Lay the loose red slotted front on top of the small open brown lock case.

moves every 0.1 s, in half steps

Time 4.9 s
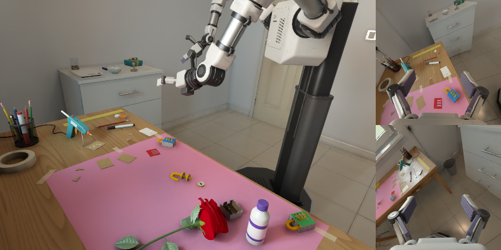C525 R493554618428556460481540590096e557451657 L487555458441541570581535548096e556463416

R503498500 L502498501
L503502502500500497500
L503508502500498490500
L506518502499496482500
L506526502500492473500
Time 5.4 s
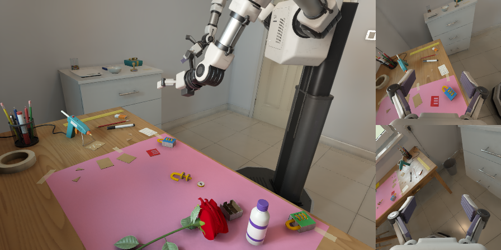C525 R493554618428556460481540590096e557451657 L487557458443545569582528549096e556463417

L508534503499490464500
L508540503498488462500
L507542500495484459500
L507542498495482459500
L505540494494480461500
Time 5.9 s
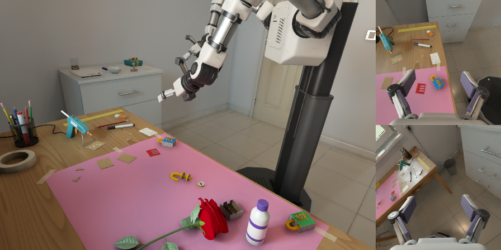C525 R493554618428556460481540590096e557451657 L488567458453563562581503559096e551463422

L506540492493478462500
L505538489490476466500
L504538488489474467500
L501538486488472469500
L500536483487470471500
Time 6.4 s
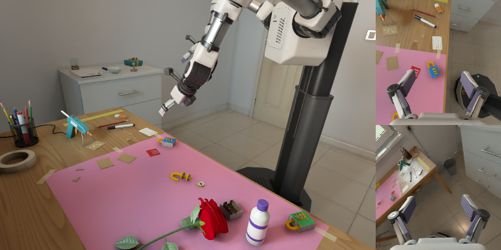C525 R493554618428556460481540590096e557451657 L489577455462579547565487575096e546463429

L499534482486468472500
L497532480486464475496
L497532480485464479500
L494530478486462482495
L492530477483462485500
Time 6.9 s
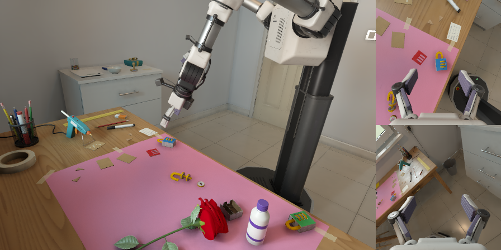C525 R493554618428556460481540590096e557451657 L487584451467590529541486590088e541465436

L489528477484460488497
L488526479484460491500
L484524478484460495496
L483524480484458498500
L481524481486458502495
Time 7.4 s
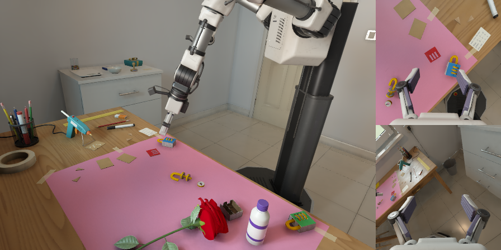C525 R493554618428556460481540590096e557451657 L483592445467594504504497600078e536469444

L482524484486460505500
L482522487489464509500
L483522490490466510495
L480524493491464516500
L479530495491462519493
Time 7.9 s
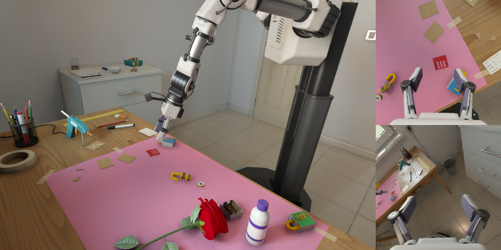C525 R493554618428556460481540590096e557451657 L477598442461591485474505596068e532475452

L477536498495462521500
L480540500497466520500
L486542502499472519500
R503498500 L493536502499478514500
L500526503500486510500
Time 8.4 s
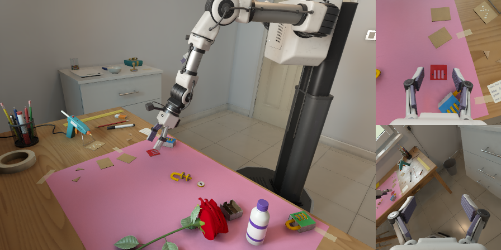C525 R493555618428556460481540590096e557451657 L473607442454585473451501587064e529487460

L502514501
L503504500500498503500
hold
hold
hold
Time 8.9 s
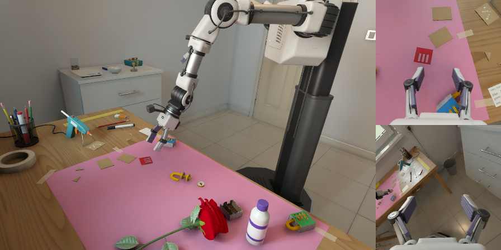C525 R493554618428556460481540590096e557451657 L473608442453584473450500586064e528489461

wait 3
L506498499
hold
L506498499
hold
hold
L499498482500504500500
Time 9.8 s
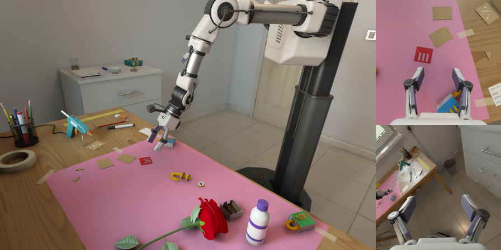C525 R493555618428556460481540590096e557451657 L473608442453584473450500586064e528489461

L492496464500510500500
L480500439501518498500
L474504427501522498496
L481516431501516498500
L488522452
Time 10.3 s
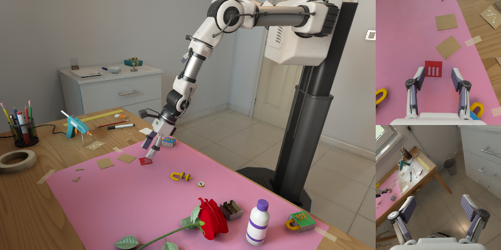C525 R493554618428556460481540590096e557451657 L468609430451585479461500592060e531493450

L496526478
L499518492
L503510500
L503502500499500502497
L503500500
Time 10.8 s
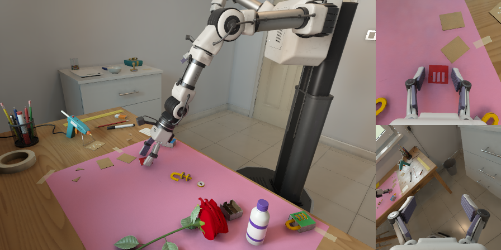C525 R493555618428556460481540590096e557451657 L467614427451585479461500592060e532499450

L503500500500500500483
hold
L503498500
hold
hold
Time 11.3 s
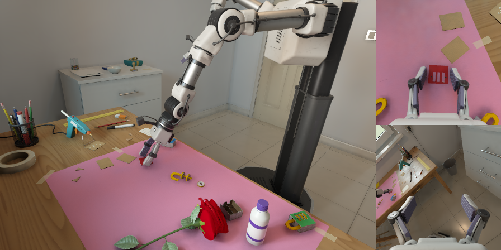C525 R493554618428556460481540590096e557451657 L467613427451585479461500592046e532499450

L504502498
L504500498
L504496498500500500496
L504490498
L504482498
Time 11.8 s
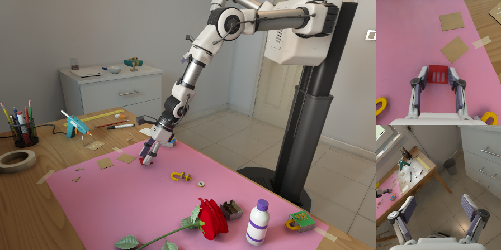C525 R493555618428556460481540590096e557451657 L467613427451585479461500592045e532498449

L503478500
L503484500
hold
hold
hold
R503494500 L503494500
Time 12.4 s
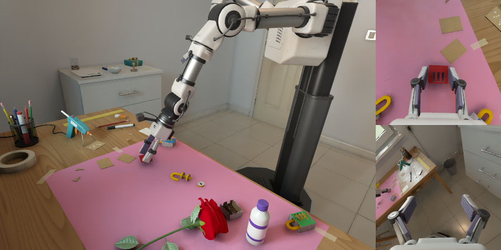C525 R493555618428556460481540590096e557451657 L467610427451585479461500592045e532495449

R503482500e494486495 L503482500e500490500
R503466500e494470495 L503466500e500474500
R503450500e498454496 L506448499e500458500
R504444501e501452498 L506444499e501452498
R504448501e498454496 L504448498e500456500
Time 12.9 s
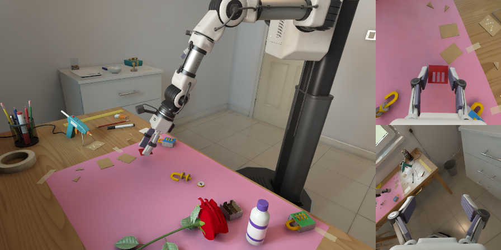C525 R493546618428556460481540590096e559443657 L467602427451585479461500592045e532487449

R502452501e494456495 L503454500e499462502
R500454500e493456492 L503454500e499462502
R500456500e492460494 L503458500e499464502
R503456500e492460494 L503458500e499466502
R504460501e490462493 L504462501e500470503
